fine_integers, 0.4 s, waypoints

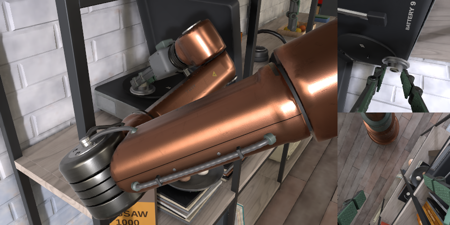R 509 37 289, 0 0 -100, 0 100 0, 138. L 577 481 149, 68 44 -59, -54 84 0, 39. Camera -264 516 511, 87 -10 -48, -13 -99 -1
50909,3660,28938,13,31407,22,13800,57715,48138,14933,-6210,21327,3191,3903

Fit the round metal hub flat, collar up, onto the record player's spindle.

50928,3673,28955,12,31417,40,13800,66469,44680,14962,-3558,21752,1749,2794
